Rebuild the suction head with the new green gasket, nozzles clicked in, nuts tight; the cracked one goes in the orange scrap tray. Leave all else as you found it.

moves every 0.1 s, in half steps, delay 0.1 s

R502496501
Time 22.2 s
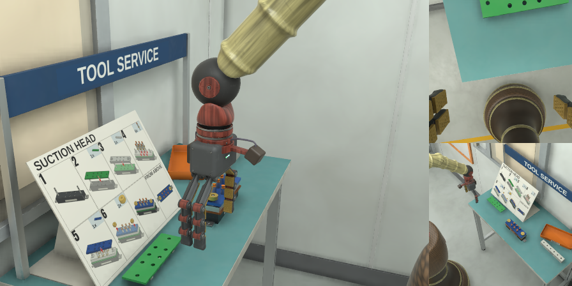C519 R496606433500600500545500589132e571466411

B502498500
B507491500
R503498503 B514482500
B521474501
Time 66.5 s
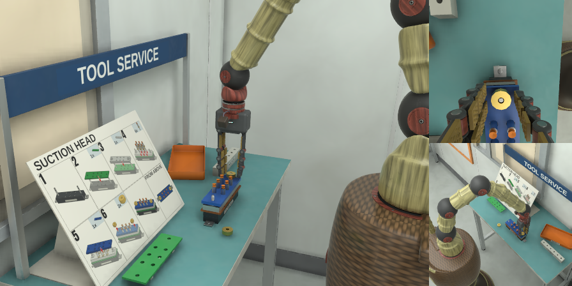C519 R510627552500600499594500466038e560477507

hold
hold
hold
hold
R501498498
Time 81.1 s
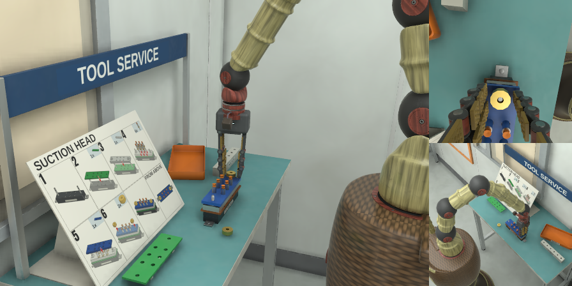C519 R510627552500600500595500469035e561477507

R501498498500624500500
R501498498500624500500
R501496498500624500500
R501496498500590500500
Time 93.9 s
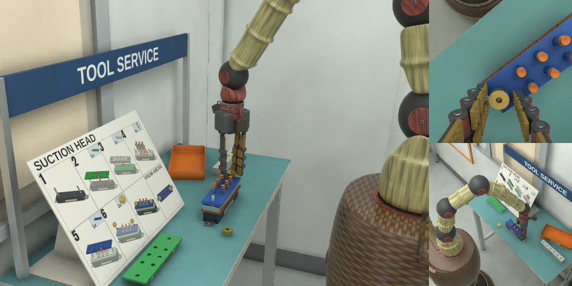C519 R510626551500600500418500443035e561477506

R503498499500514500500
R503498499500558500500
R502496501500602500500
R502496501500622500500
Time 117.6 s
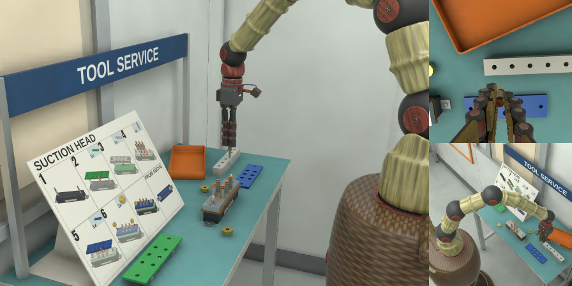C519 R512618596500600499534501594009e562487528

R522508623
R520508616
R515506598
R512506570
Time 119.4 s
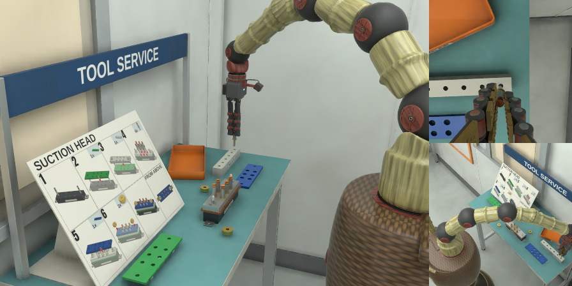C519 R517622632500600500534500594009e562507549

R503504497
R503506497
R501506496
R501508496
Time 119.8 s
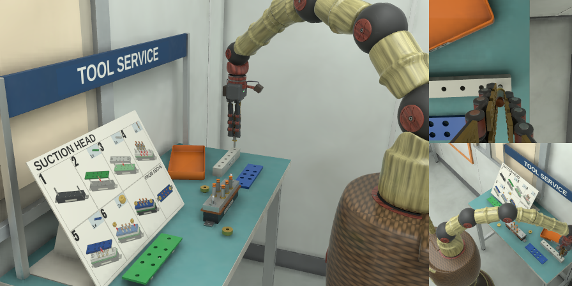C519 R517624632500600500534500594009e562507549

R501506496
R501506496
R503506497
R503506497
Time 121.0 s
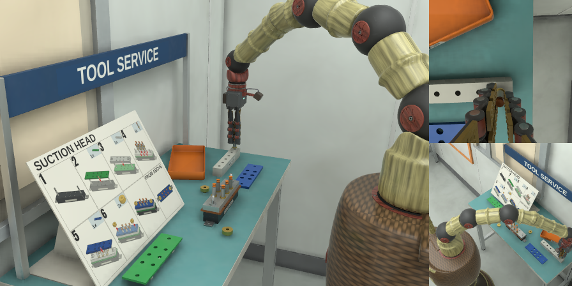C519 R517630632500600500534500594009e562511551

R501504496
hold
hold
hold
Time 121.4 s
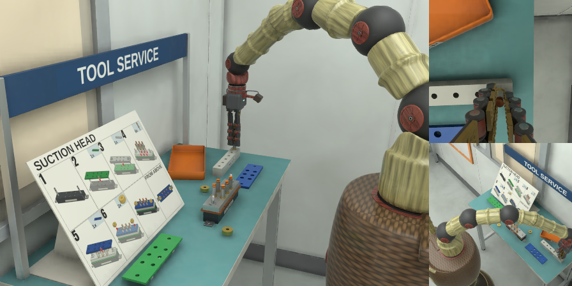C519 R517632632500600500534500594009e561512551

R501496496500500500512
hold
hold
hold
R501496498
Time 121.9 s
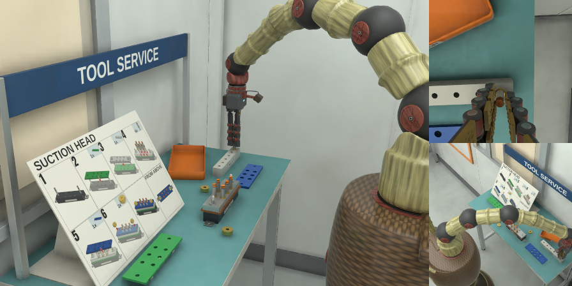C519 R517632632500600500534500594016e561512551

hold
R501492498
R501474498
R502452494
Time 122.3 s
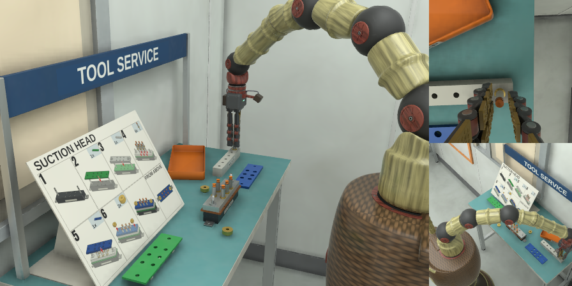C519 R517631632500600500534500594021e561512551

R500442475
R497448446
R492464413
R488476386
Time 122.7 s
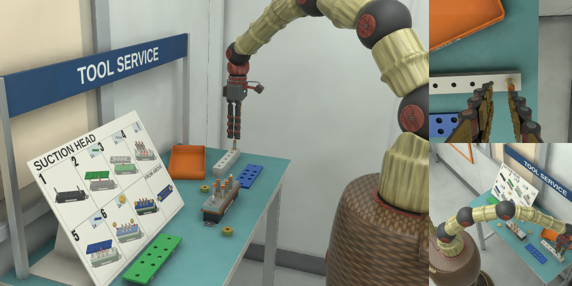C519 R517621626500600500534500594021e563503546

R489488372
R489488370
R492490368
R490490368
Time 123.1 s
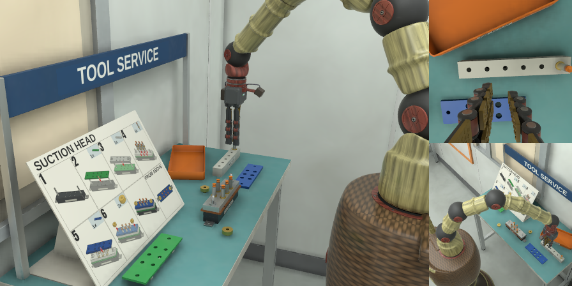C519 R515619600500600501534499594021e563489531

R489490370
R489488370
R489490370
R487490369
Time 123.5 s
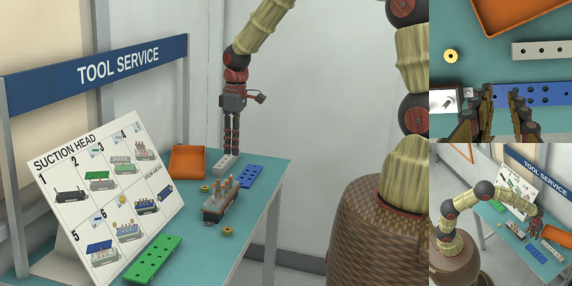C519 R512618573500600501534499594021e564479516

R489492370498500499500
R490494374
R492508398
R493524426
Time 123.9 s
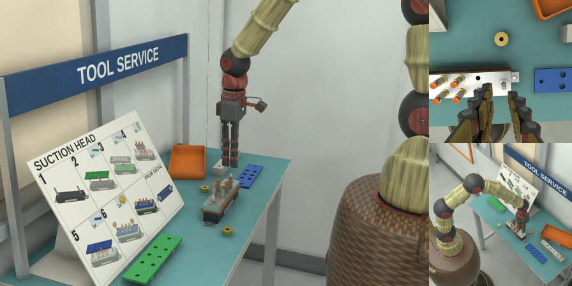C519 R510617547500600501534499594021e565472502

R497536459
R499536485
R503530499
R504522501
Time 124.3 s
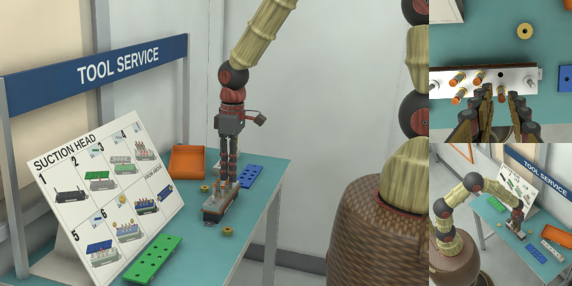C519 R509625539501600500534500594021e562473499

R504512501
R503502499
hold
hold
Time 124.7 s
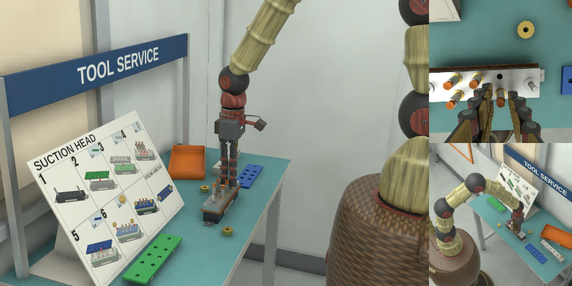C519 R510627540500600500534500594021e561475501

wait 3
R501496503
hold
hold
R503498499
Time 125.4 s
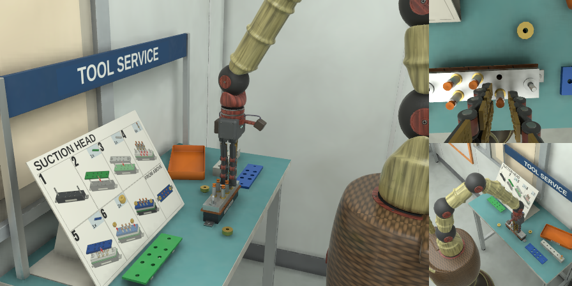C519 R509627540500600500534500594021e561475501

hold
R503498499500500500485
hold
hold
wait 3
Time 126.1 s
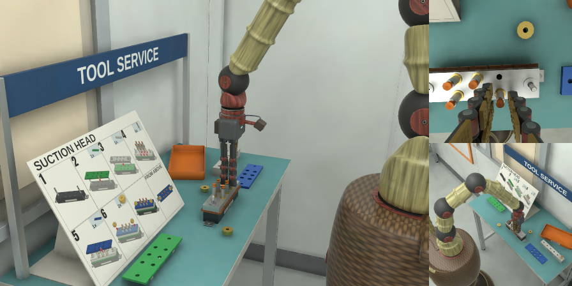C519 R509627540500600500534500594018e561475501

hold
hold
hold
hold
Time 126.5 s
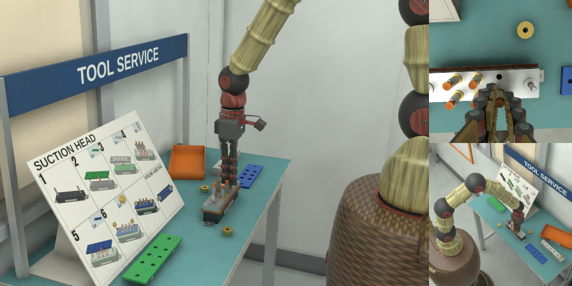C519 R509627540500600500534500594009e561475501

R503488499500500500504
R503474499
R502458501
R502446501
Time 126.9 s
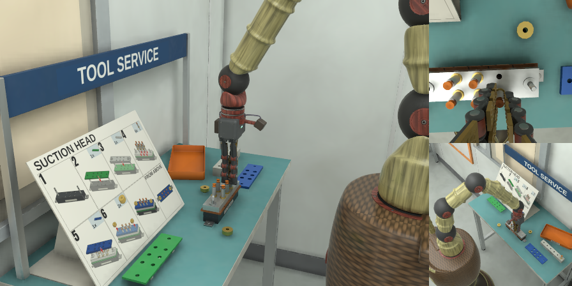C519 R510626540500600500534500594009e561474500

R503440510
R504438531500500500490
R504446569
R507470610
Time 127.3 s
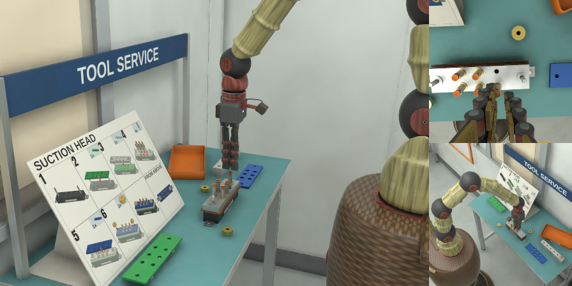C519 R510615542500600500534500594010e567469497

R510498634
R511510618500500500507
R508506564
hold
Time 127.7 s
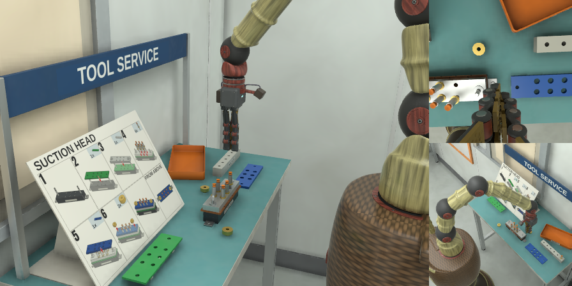C519 R511612566500600499534501594000e566474509

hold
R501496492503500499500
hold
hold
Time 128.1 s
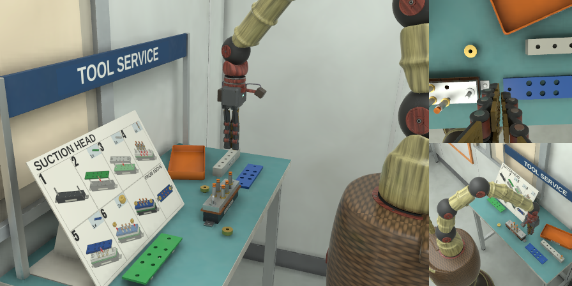C519 R511612568500600500534500594004e566474510

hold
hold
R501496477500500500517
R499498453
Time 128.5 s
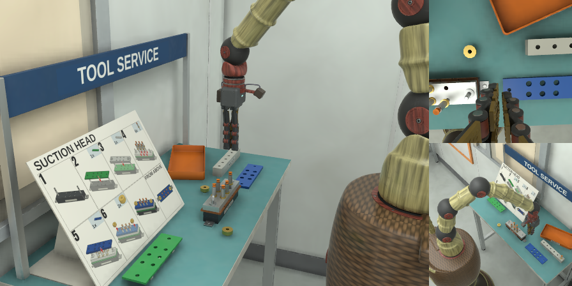C519 R511612568500600500534500594004e565474510

R497498429
R497500417
R496500412
R497506415
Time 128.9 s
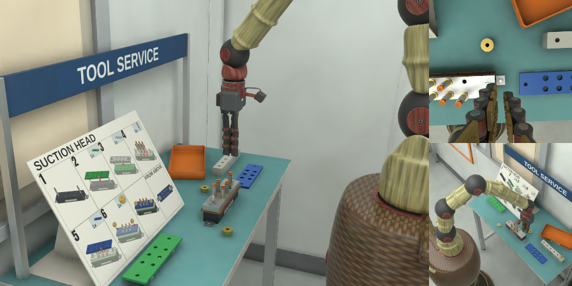C519 R510613556500600500534500594012e566471503

R497518429
R497530446
R499536470
R502536488
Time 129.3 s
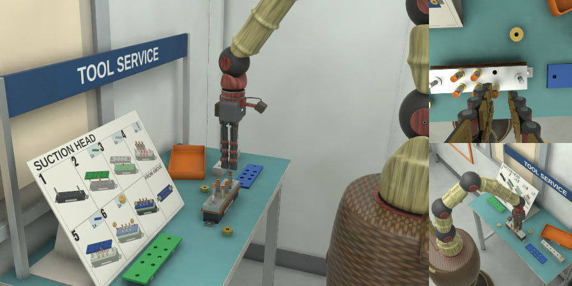C519 R509617541500600501534499594021e565470497

R503530499499500502500
R504522501
R504510499
hold
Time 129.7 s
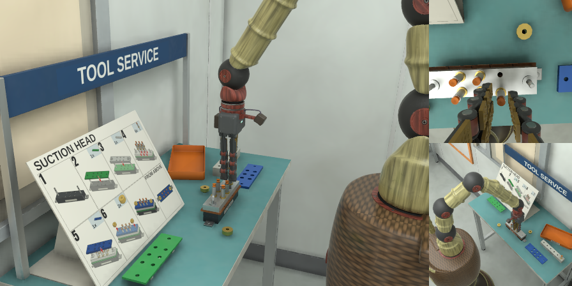C519 R509624540500600500534500594021e562473499

hold
hold
R499498502
R497498503
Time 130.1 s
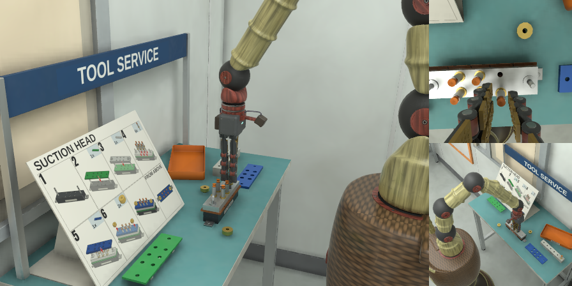C519 R510624539500600500534500594021e562473499

hold
hold
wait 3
R502496501500500500479
hold
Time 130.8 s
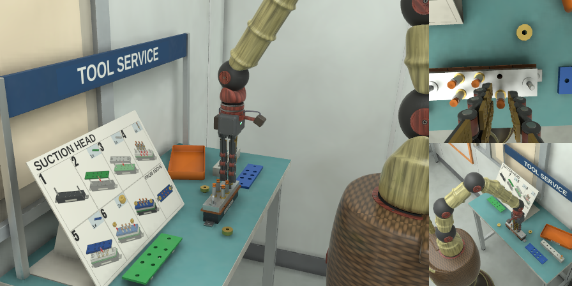C519 R509624540500600500534500594021e562474500

hold
R503498499
hold
hold
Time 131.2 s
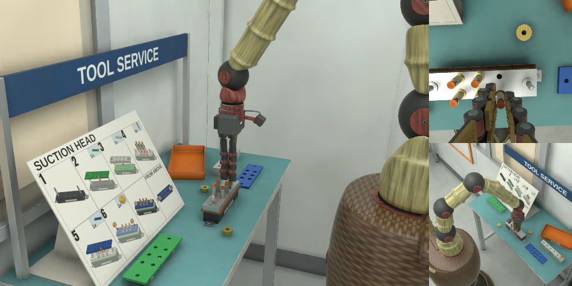C519 R509624540500600500534500594011e562474500

hold
hold
hold
hold
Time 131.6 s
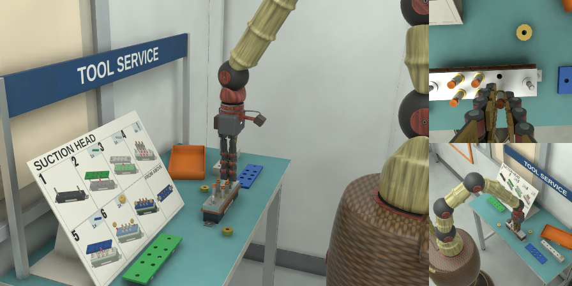C519 R509624540500600500534500594010e562474500

R503492499
R503480499
R502470501
R502464501
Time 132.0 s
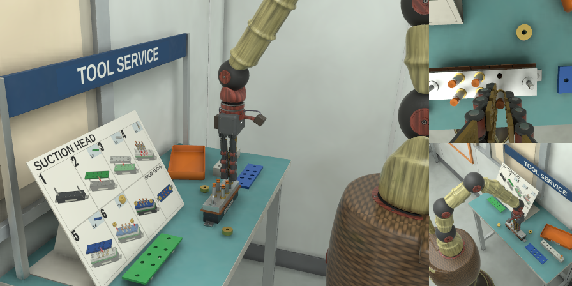C519 R509623540500600500534500594010e563473499

R503462505
R502452518
R504452546
R506462582
